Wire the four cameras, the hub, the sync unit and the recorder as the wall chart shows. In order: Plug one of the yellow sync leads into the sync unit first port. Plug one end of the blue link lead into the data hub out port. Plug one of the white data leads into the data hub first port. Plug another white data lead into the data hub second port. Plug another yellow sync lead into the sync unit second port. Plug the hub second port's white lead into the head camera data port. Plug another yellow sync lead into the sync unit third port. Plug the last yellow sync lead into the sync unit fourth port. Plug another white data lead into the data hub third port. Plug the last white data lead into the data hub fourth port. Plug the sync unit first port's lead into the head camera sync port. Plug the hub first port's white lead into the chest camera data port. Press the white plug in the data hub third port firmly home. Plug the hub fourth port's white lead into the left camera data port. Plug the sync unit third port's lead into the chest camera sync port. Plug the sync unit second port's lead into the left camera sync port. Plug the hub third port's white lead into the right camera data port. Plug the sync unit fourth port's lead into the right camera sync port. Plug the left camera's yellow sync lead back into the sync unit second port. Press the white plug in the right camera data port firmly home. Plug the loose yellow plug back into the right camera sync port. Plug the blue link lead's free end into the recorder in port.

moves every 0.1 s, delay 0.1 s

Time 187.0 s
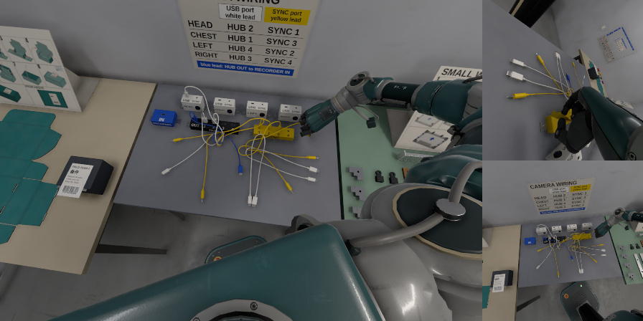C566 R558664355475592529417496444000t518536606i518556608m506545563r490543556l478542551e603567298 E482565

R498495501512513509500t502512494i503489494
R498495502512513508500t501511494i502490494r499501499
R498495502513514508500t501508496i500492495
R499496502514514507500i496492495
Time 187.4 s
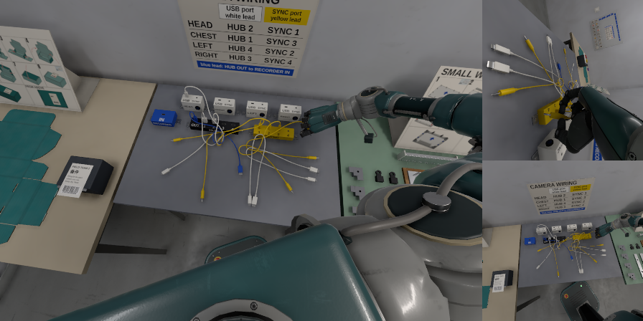C566 R557662357473583550409494460000t518536606i520556608m506545563r490543556l478542551e608565291 E482565

R499498501514514506500t502509495i500491495
R499499501514513506500t502511494i501490494
R498500501514513505500t502513493i502488493
R498501502514514504500t502514492i502487491
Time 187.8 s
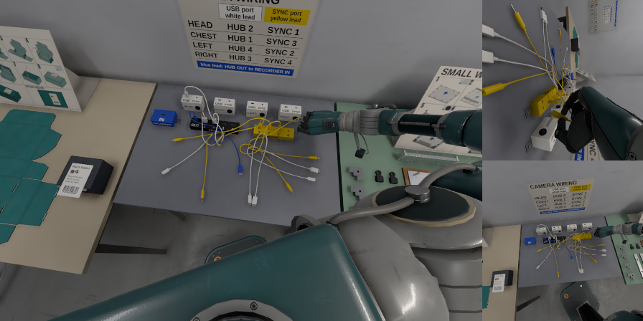C566 R557662359478569569403493477000t519536606i520556608m506545563r489543556l478542551e611565286 E482565

R498502502514514504500t502513493i501488492
R497504503514514503500t501511494
R495505504513513502500t502512493
R491507504511510501500t501508496i502492495m500501499l500500499e495519499
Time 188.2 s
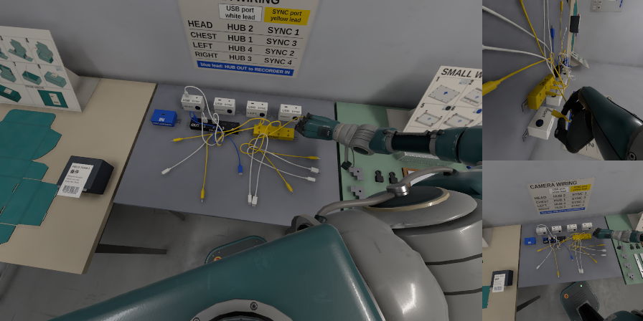C566 R557663361489556582401492492000t519536606i518556608m506545563r489543556l478542551e611569284 E482565

R488509505509508500500t501507496i502493496e493520501
R484509506506505500500
R480508506
R481505505501501500500m500499501l501500501
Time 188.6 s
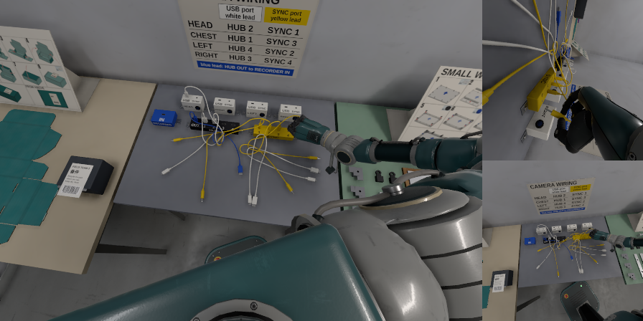C566 R551667364497547588400491501000t519536606i520556608m506546562r489543555l478542550e608579284 E482565

R483502504
R488501501
R492499500
R496499500
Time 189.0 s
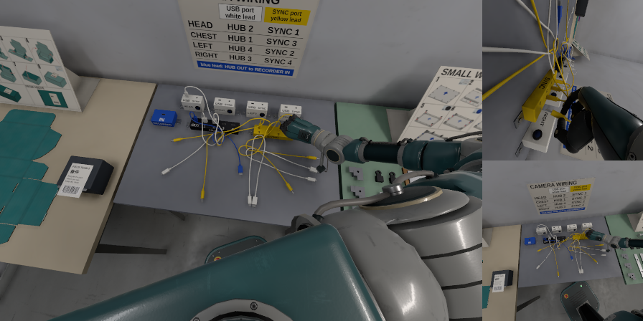C566 R546668365497547588400491501000t519536606i520556608m506545563r489543556l478542551e606582284 E482565

hold
hold
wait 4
R499499498503500499500
R500499498506501499500
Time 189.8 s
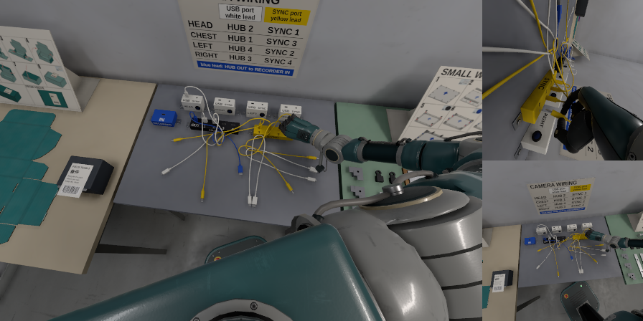C566 R546668366497547588400491501000t519536606i520556608m506545563r489543556l478542551e606582284 E482565

R500499497509501498500
R500498497511501498500
R499498498511501498500
R500499498508501498500
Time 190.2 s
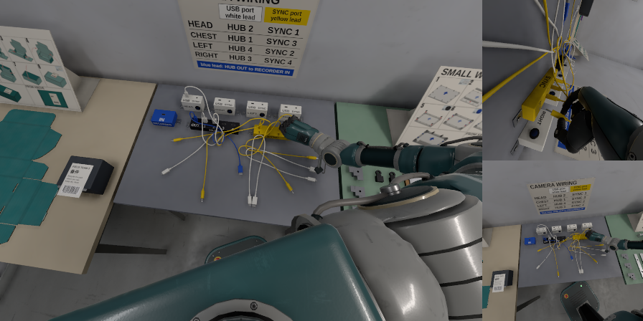C566 R546667365499535594400494501000t519536606i520556608m506545563r489543556l478542551e605586283 E482565

hold
hold
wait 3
R499500498
R499502498
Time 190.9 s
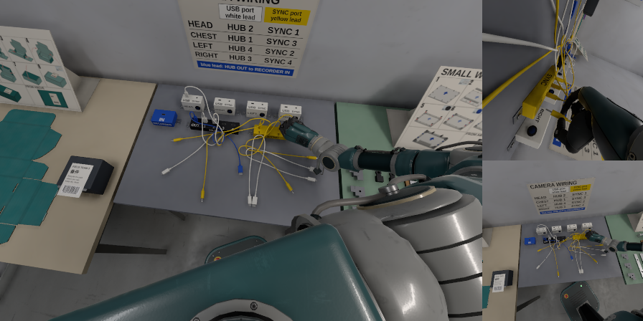C566 R546667365500531595400495502000t519536606i520556608m506545563r489543556l478542551e605587282 E482565

R499505498
R499506498
R499507498
R499507499
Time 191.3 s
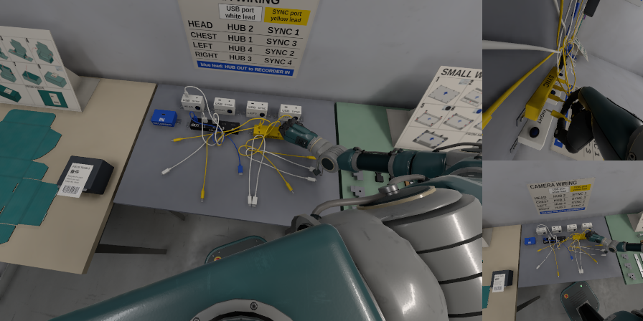C566 R546669365500531595400495502000t519536606i520556608m506545563r489543556l478542551e604588282 E482565

R499506498
R499505498
R500506498
R500507498t502508496i501491494
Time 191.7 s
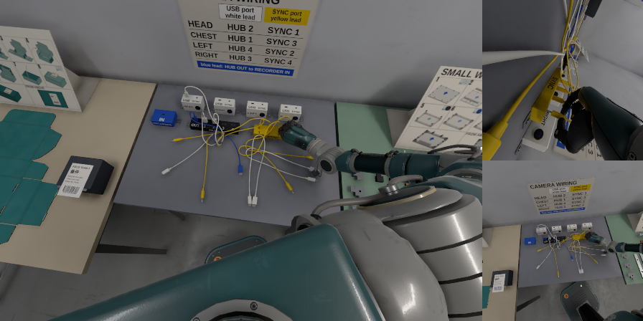C566 R546671365500530595400495502000t519535606i520556608m506545563r489543556l478542551e603590282 E482565

R500506498t502510495i501490493
R500504498500500500500t502511494i501488492
Rt503513493i502487491
Rt503515492i502486490
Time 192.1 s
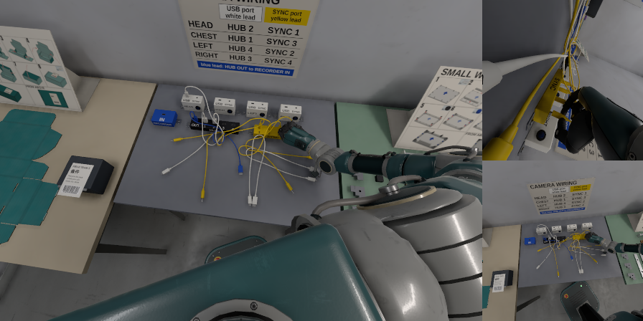C566 R546673365500530595400495501000t518536606i521557608m506545563r489543556l478542551e603591283 E482565

Rt503516491i502484489
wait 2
R500501498t502508496i502492495
R500500498t500501500i500499500
R500498498t500499500i500501500
R500497498t500498500i499502500
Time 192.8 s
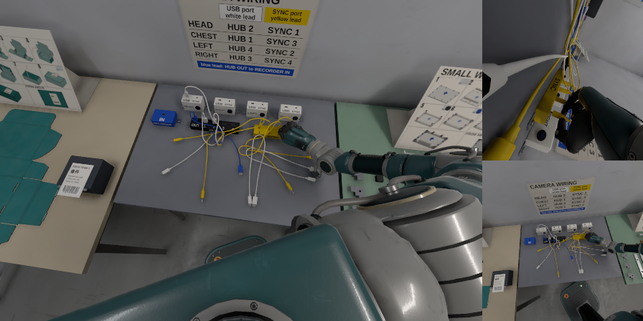C566 R546673365500530595400495501000t518536606i519557608m506545563r489543556l478542551e603591282 E482565

R499494500497500499500t500497501i499502499
R498492501493499499500t500497500i500502499
R498490502490499499500t500498500i500502500
R498492501490500499500i500503500m500499504r500499502l500499501
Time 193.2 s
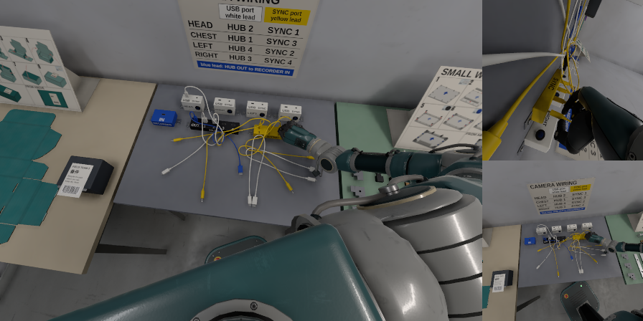C566 R546671365500537593400496501005t518532606i518560608m506545563r489543556l478542551e605587283 E482565

R498494500494500499500m500500506r500498506l501498505
Rm500500506r500499504l500499504
Rm500500506r500498506l500499503
R500499499t500502500i500497500m500499506r500499506l501499505
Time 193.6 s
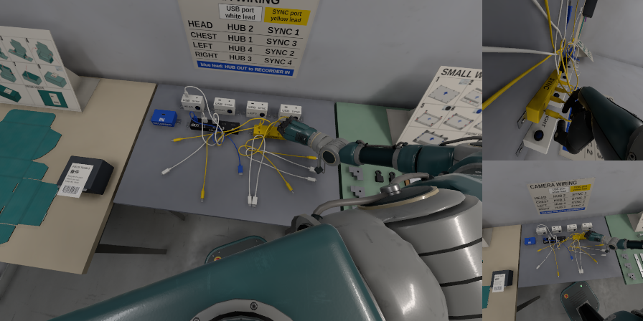C566 R545670365500544590400497501006t518532606i518562608m506544569r490542560l478540555e606585283 E482565

Rt500505500i500495500
hold
Ri501495500l500500501
Ri501495500
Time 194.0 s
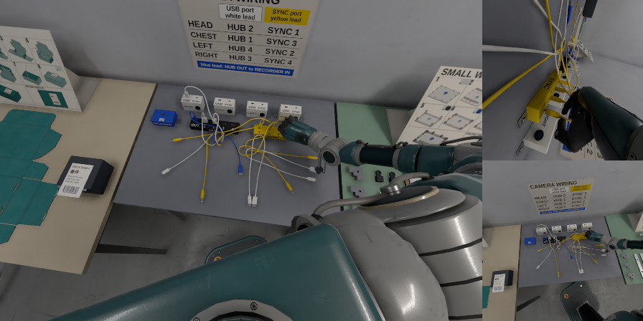C566 R546670365500544590400497501000t518536606i518558608m506543574r490541566l479539559e606585283 E482565

Ri501495500
Rt500499500i500497500
Rt500501499i500497498m500500499r500500499
Rt501505497i501494496m500500497r500500497l501500497
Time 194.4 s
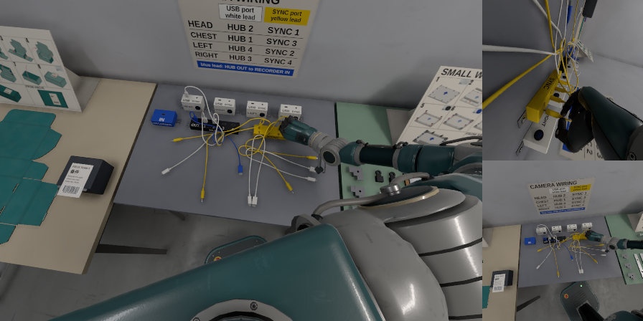C566 R546670365500544590400497501000t517536606i519554608m506543574r490541566l478539560e606585283 E482565

Rt501507497i501493496
Rt501507497m500500497r500500497
Rm500500497r500500497l501501497
Rt501507497i502493497m500500497
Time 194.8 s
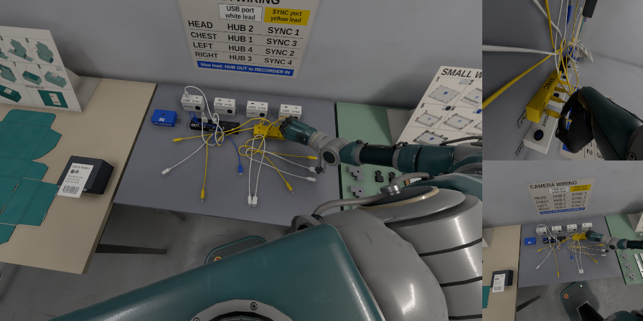C566 R546670365500544590400497501000t518537606i519552607m507543570r490541562l479539556e606585283 E482565

R499500499m500500497r500500497l501501498
Rt501508497i501493496m500500497r500501497l500500498
R499503498t500509496i499491494m500500497l500500498
R500505498t501510495m500500497r500501497l500500498
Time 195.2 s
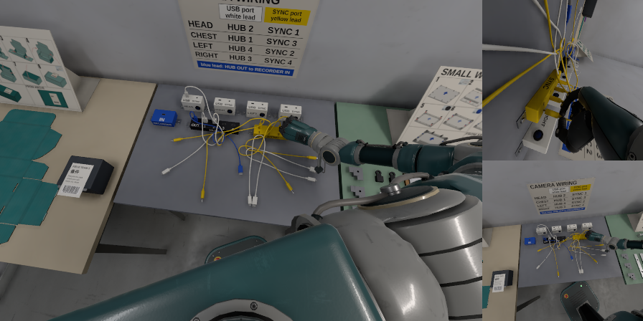C566 R546670366500543590400497501000t517538606i520553608m507543566r490541559l479540553e606585284 E482565

R500507497i501490494m500500497l500501498
R500509497m500501498r500501498
R500511497l500501499
R500510497
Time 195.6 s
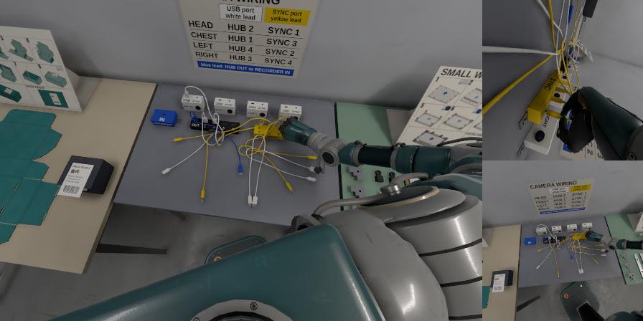C566 R546671366500543590400496501000t516538606i519553608m507544563r490542557l478541551e605586284 E482565

R500511496
R500509498
hold
hold
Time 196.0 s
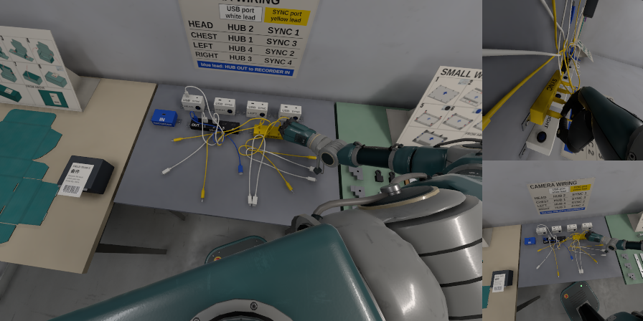C566 R546672366500543590400496501000t516538605i519553608m507544563r490542557l478541551e605587284 E482565

hold
Rt503507496i502492495
R501507497t502501500i500500498m500499503r500500503l501499503
R501506497t502493502i499509500m500499509r500499504l501498507e499499503
R500504497t501491501i498512500m500500508r500498508l500499505
R499499497t501490502i498512501m500500506l500499503
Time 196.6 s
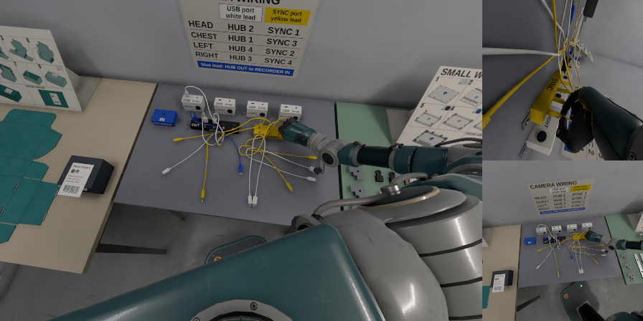C566 R546672366500543590400496501000t517537606i519555607m507543567r490542559l479540554e605586285 E482565

R498491497t500495500m500500504r500499505l500500502
R499485494i499502500
R499484490t500500499i500499500l500500502
R500484487499498500500
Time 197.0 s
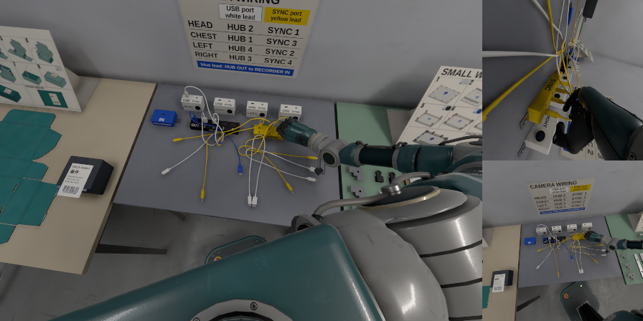C566 R546670364500544590400497501012t518528607i517567608m507543574r490540566l479539558e606584283 E482565

R500485486496497500500
R501486485493494499500
R500489485491492499500
R502492487489490499500
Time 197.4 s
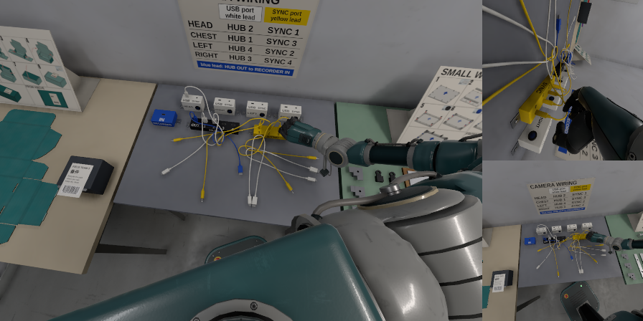C566 R546664359496548587400497497011t518528606i517566608m507543574r490540566l478539559e610576282 E482565

R502495489486489499500
R503496490485488498500
R503496490485488497500
R503498489485487496500
